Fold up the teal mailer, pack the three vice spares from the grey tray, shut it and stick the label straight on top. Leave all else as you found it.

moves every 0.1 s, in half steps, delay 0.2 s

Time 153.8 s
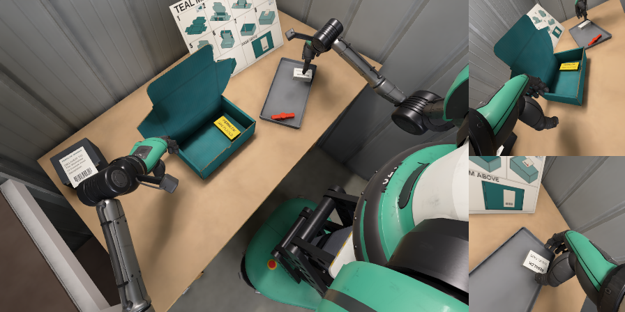C565 R563657421500600500520500598061t515509624i521584626m504584625r488585622l472587609e621629342 L453635308511599509489510401059t515490624i521416625m504416625r488415622l473413609e476605206

R500526502500496500500i500501500m500501500
R500550504500494500500
R500552504500494500500
R500538502
R500530500
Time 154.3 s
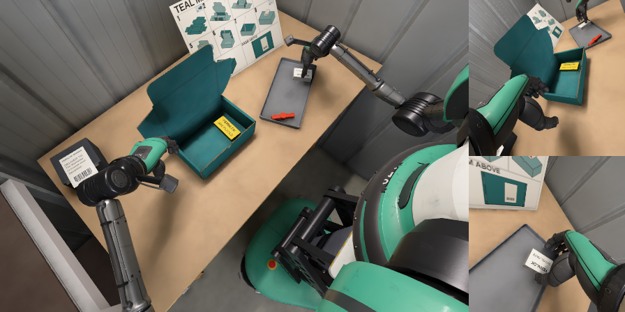C565 R564665422500600500517500599061t515509624i521585626m504585625r488585622l472587609e622630341 L453635308511599509489510401059t515490624i521416625m504416625r488415622l473413609e476605206

R500526498
R500516498
hold
R500500500
Rt500503500i500499500m500497500r500498500l500497500
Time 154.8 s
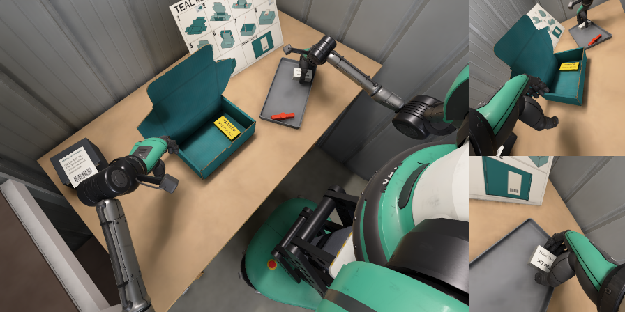C565 R564670422500600500517500599061t515509624i521585626m504585625r488585622l472587609e622631340 L453635308511599509489510401059t515490624i521416625m504416625r488415622l473413609e476605206

Rt500506500i500497500m500495500r500495500l500495500
Rm500495500l500495500
Rt500505500i500496500m500495500r500495500l500495500
Rt500504500i500496500m500495500r500495500l500495500
Rt500504500i500496500m500495500r500495500l500495500
Rt500504500i500495500m500495500r500494500l500495500
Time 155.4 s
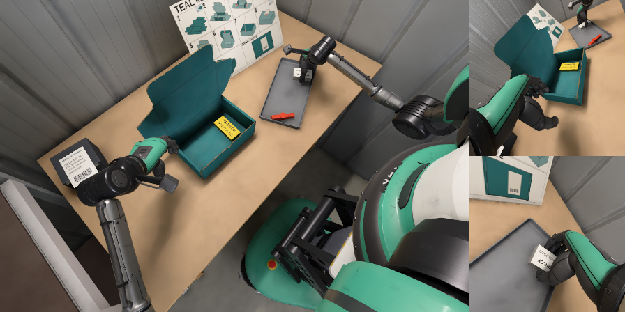C565 R564670422500600500517500599048t515516624i521580626m504578625r488578622l472579609e622631340 L453635308511599509489510401059t515490624i521416625m504416625r488415622l473413609e476605206

Rt500504500i500495500m500495500r500494500l500495500
Rt500499500i500494500m501500500r500494500l500495500
Ri500494500r500499499l500495500
Rt499504499i500498499m500498499r500498499l500497500
Rt500508499i500499499l500499500
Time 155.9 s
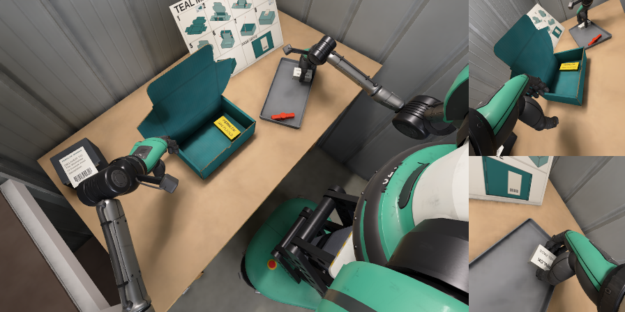C565 R564670422500600500517500599044t516515625i521573626m504575626r488572622l472571609e622631340 L453635308511599509489510401059t515490624i521416625m504416625r488415622l473413609e476605206

Rr500499500
hold
Rt500506500
hold
Ri500497500
R500494500
R494464495500494500500
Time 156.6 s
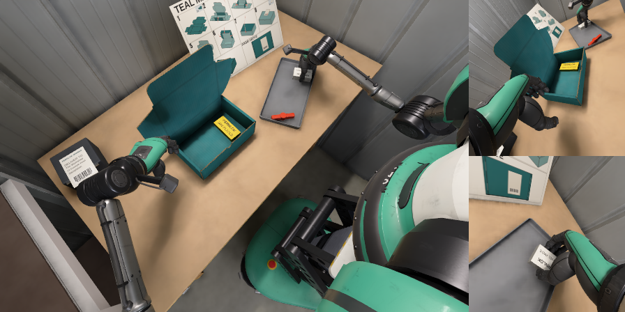C565 R564670422500600500517500599042t516517625i521575625m504574625r487572622l472570609e622631340 L453635308511599509489510401059t515490624i521416625m504416625r488415622l473413609e476605206

R489432491500486500500
R481434484500476500500
R474456477500468500500e519488512
R468474473500464500500
R466484473500462500500
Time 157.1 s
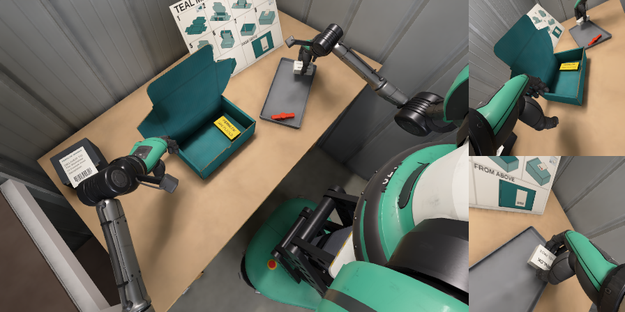C565 R560658419500600500500500600042t516517625i521574626m504574625r487572622l472570609e625629342 L453635308511599509489510401059t515490624i521416625m504416625r488415622l473413609e476605206

R466490473500462500500
R468490473500462502500
R468492473500462502500
R468492473500462500500
R468490473500462500500
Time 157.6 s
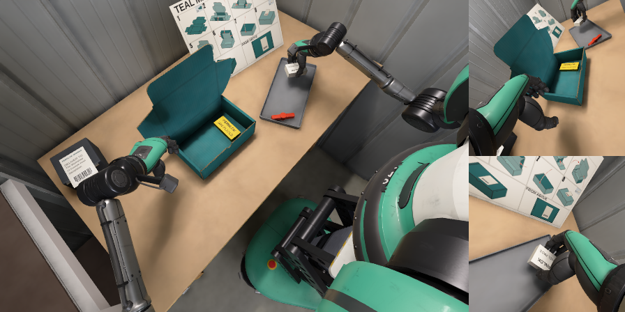C565 R550655412500600500466500594042t516517625i521574626m504574625r487572622l472570609e628627343 L453635308511599509489510401059t515490624i521416625m504416625r488415622l473413609e476605206

R468488475500462502500
R468490473500462502500
R466490473500462500500
R468492473500462500500
R468492475500464500500
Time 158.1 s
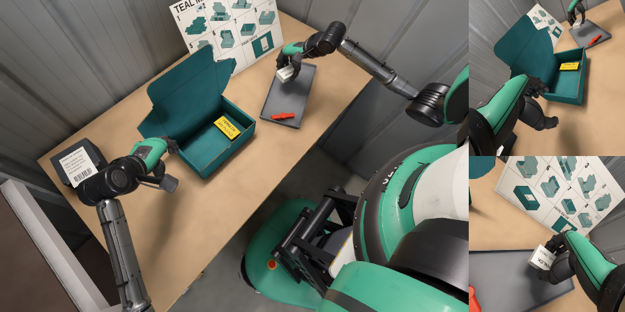C565 R542653405500600500435500576042t516517625i521574626m504574625r487572622l472570609e629624346 L453635308511599509489510401059t515490624i521416625m504416625r488415622l473413609e476605206

R468490473500464502500t499505499
R466490473500462502500
R466490473498462500500
R468490475500462500500
R468490473500462500500
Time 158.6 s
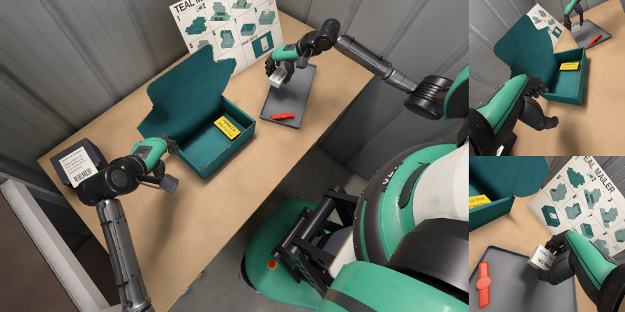C565 R533651398500600500413500549042t515516624i521574626m504574625r487572622l472570609e627622351 L453635308511599509489510401059t515490624i521416625m504416625r488415622l473413609e476605206

R468490473500462502500
R468490473500464502500
R468490473500464500500
R467492471500462500500
R465490471500462500500
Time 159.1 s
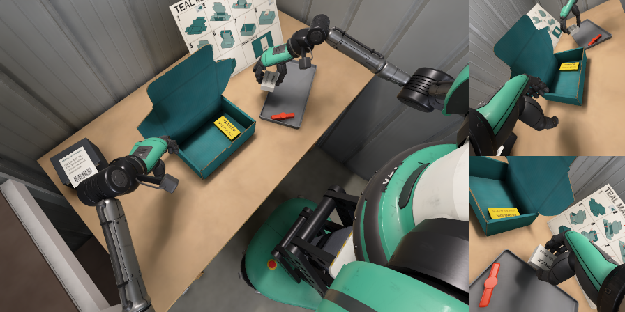C565 R525649392500600500402500520042t515516624i521574626m504574625r487572622l472570609e623620354 L453635308511599509489510401059t515490624i521416625m504416625r488415622l473413609e476605206

R463490468500462500500
R461492464500462500500
R458492460498462502500
R452492453498462500500
R441494442500464500500
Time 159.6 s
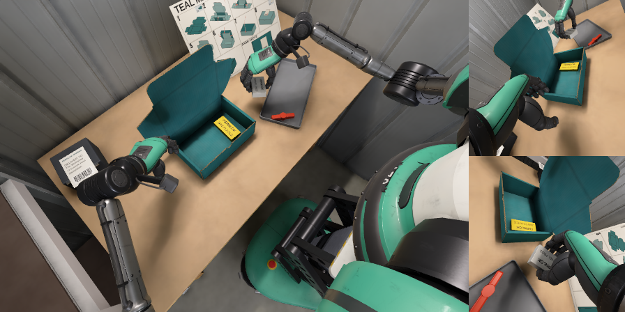C565 R513647382500600500402500481042t515516624i521574626m504574625r487572622l472570609e611618359 L453635308511599509489510401059t515490624i521416625m504416625r488415622l473413609e476605206

R434496432502466500500
R429496425500468502500
R427498423500470502500
R427498421500470500500
R429502423500470500500
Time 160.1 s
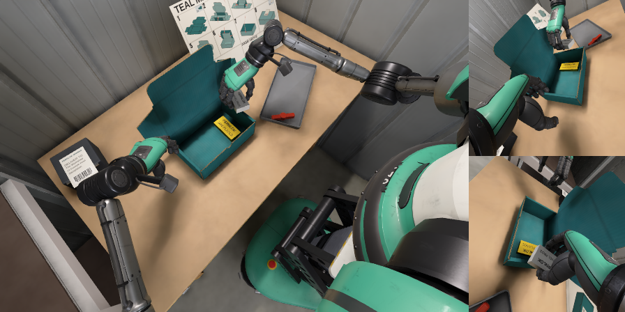C565 R495646364500600500413500451042t515516624i521574626m504574625r487572622l472570609e592617357 L453635308511599509489510401059t515490624i521416625m504416625r488415622l473413609e476605206

R432514427500472502500
R442532436500476502500
R460556456500484500500
R478574478500492500500
R493582493
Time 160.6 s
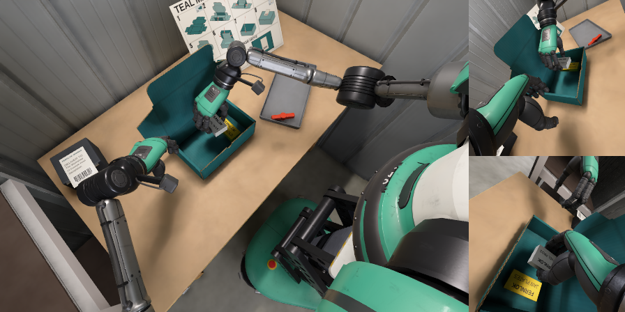C565 R479653347501600500426500432042t515516624i521574626m504574625r487572622l472570609e574615350 L453635308511599509489510401059t515490624i521416625m504416625r488415622l473413609e476605206

R500576498
R502554500
R502530500
R500512500
hold
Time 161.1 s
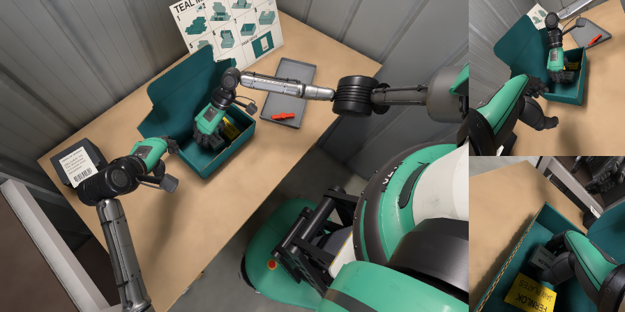C565 R478670346501600500427500431042t515516624i521574626m504574625r487572622l472570609e573617346 L453635308511599509489510401059t515490624i521416625m504416625r488415622l473413609e476605206

hold
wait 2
Rt500504500i500499500
Rt500501500m500499500r500499500
Rt500499500i500501500m500501500r500501500
Rt500499500m500502500r500502500l500502500
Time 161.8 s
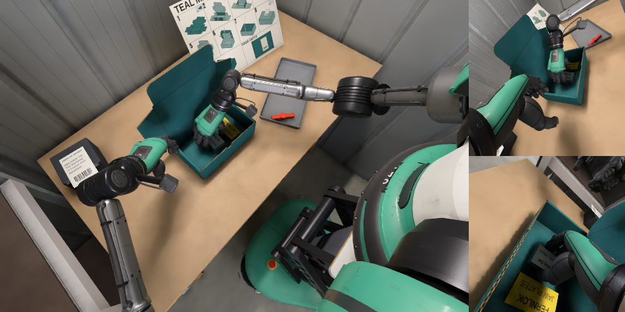C565 R478670346501600500427500431043t515516625i521574626m504574625r487572622l472570609e573617346 L453635308511599509489510401059t515490624i521416625m504416625r488415622l473413609e476605206

Rt500498500i500502500m500503500r500503500l500503500
Rt500498500i500503500m500503500r500503500l500503500
Rt500497500i500505500m500504500r500505500l500505500
Rt500499500r500506500l500509500
Rm500502500r500504500
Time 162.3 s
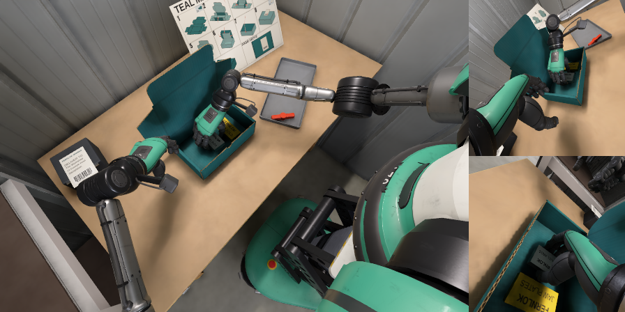C565 R478670346501600500427500431050t515513625i521578626m504578625r487577622l472574609e573617346 L453635308511599509489510401059t515490624i521416625m504416625r488415622l473413609e476605206

Rt500501500l500505500
R502492500
R504454498
R508414499
R517400508500504502500
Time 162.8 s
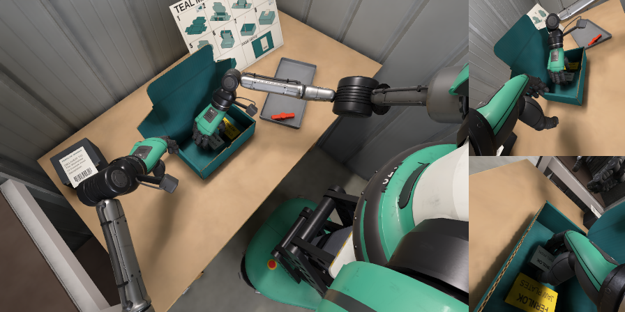C565 R478667346501600500427500432052t515513625i521580626m504580625r487580622l472582609e574617347 L453635308511599509489510401059t515490624i521416625m504416625r488415622l473413609e476605206

R532412523500512500500
R552446547500524498500
R568478569498532498500
R575496581498534500500
R575500581500536500500
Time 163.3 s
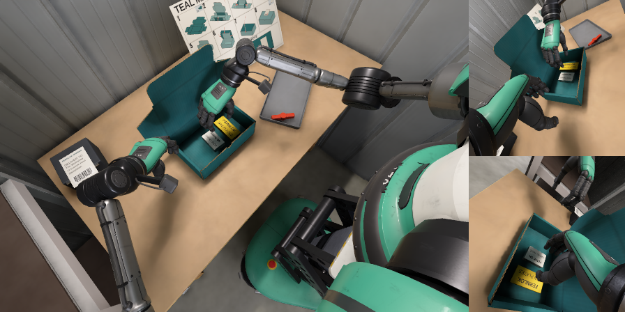C565 R489648355500600500417500444052t515513625i521580626m504580625r487580622l472582609e586618354 L453635308511599509489510401059t515490624i521416625m504416625r488415622l473413609e476605206

R573502575500536500500
R568502567498538500500
R559504552500538498500
R551506537500538498500t500503500i500497500m500497500r500497500l500498500
R544506524500538500500t500506500i500495500m500495500r500495500l500496500
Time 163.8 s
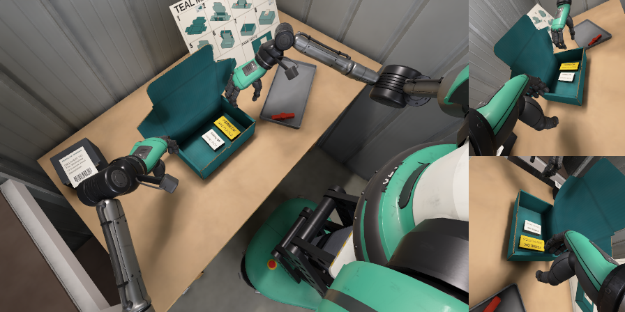C565 R506648372499600500404499472052t515513625i521580626m504580625r487580622l472582609e604619357 L453635308511599509489510401059t515490624i521416625m504416625r488415622l473413609e476605206

R541506516500538500500i500495500m500495500r500495500l500496500
R537506510500538498500t500505500i500494500m500495500r500495500l500496500
R534506505500540498500t500504500i500495500m500496500r500496500l500496500
R532506503500540500500t500504499i500497499m500499500r500497500l500496500
R530506499500538500500t500501500i500499500m500499500l500499500
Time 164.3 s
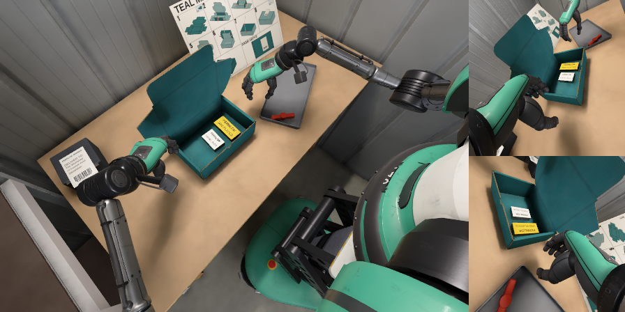C565 R518650377500600500401500511037t515521625i521572626m504572625r487573622l472576609e620622353 L453635308511599509489510401059t515490624i521416625m504416625r488415622l473413609e476605206

R528506497500538500500t500502500i500498500l500499500e523516472
R528508497500538498500t500503500i500497500m500499500e519518470
R529508495500538498500t499500500i500500499
R527506494500538500500i500501500
R527506494500538500500
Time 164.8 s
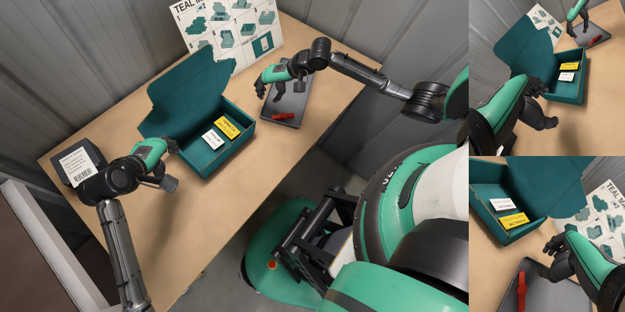C565 R526652377500600500411500545031t515524624i521569625m504571625r487572622l472574609e627626346 L453635308511599509489510401059t515490624i521416625m504416625r488415622l473413609e476605206

R527506494500538500500
R527508492500540498500
R527508492498540498500
R527506494498538498500
R527506494500538498500
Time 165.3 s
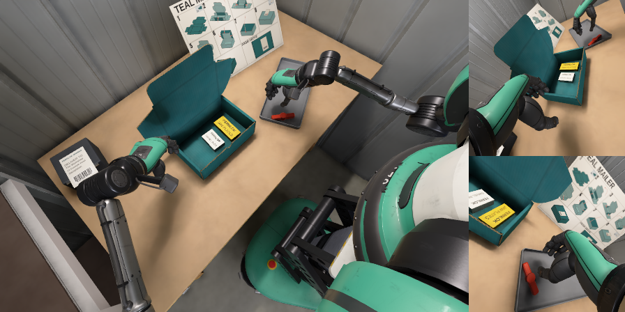C565 R533654375500600500433500574033t515523624i521571625m504571625r487572622l472574609e629630337 L453635308511599509489510401059t515490624i521416625m504416625r488415622l473413609e476605206

R527508492500538500500
R527508494500538500500
R529506495500538498500
R527506492500538498500
R527508492500538498500
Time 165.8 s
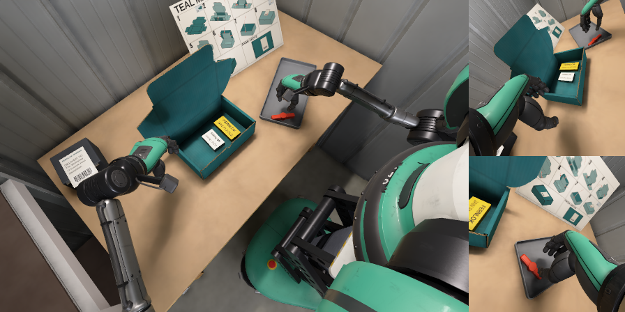C565 R541656373500600500463500593033t515523624i521571625m504571625r487572622l472574609e629633329 L453635308511599509489510401059t515490624i521416625m504416625r488415622l473413609e476605206

R525506494500536498500
R516504498500522500500
R506502501500508500500
R500500500
hold
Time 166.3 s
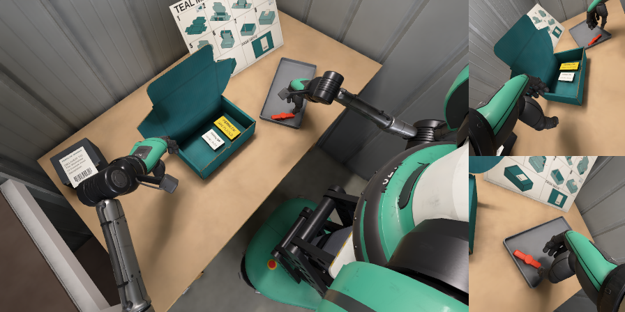C565 R546657372500600500487500599033t515523624i521571625m504571625r487572622l472574609e627635324 L453635308511599509489510401059t515490624i521416625m504416625r488415622l473413609e476605206

R500504500
R500526500
R498548500
R498548500
R500538500
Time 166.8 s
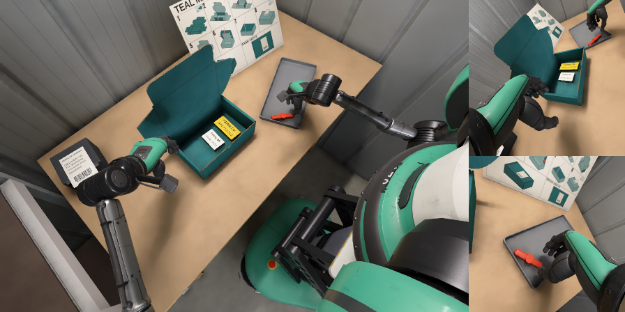C565 R546662372500600500487500599033t515523624i521571625m504571625r487572622l472574609e628635323 L453635308511599509489510401059t515490624i521416625m504416625r488415622l473413609e476605206

R500532500
R500526500
R500516500
hold
hold
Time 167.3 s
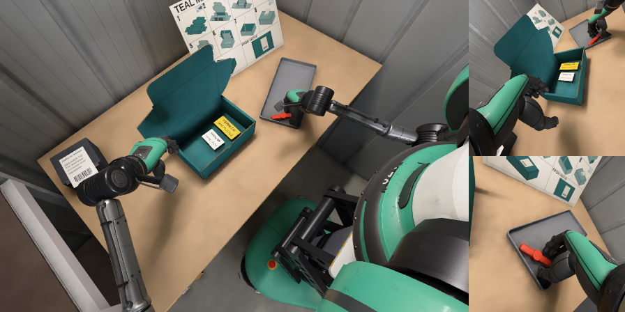C565 R545670372500600500487500599033t515523624i521571625m504571625r487572622l472574609e629635321 L453635308511599509489510401059t515490624i521416625m504416625r488415622l473413609e476605206

Rt500503500i500497500m500497500r500497500l500497500
Rt500505500i500495500m500495500r500495500l500495500
Rt500505500i500495500m500495500r500494500l501495500
Rt500504500i500495500m500495500r500494500l501494500
Rt500504500i500495500m500495500r500494500l500495500
Rt500504500i500495500m500495500r500494500l500495500
